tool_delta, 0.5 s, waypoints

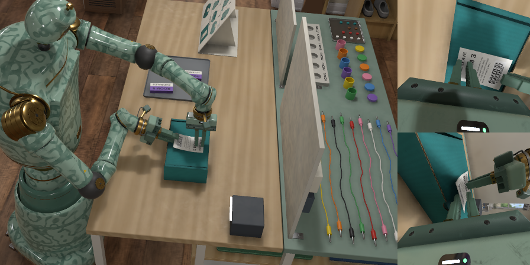R -5 1375 1291, 94 33 -7, 33 -94 -2, 14. L 89 1382 1281, -1 98 -21, -100 1 8, 11. Base. Camera 1476, 4 72 69, 100 -6 0

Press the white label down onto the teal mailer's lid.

R465499452500500500500 L502512491500500500501 B500500500
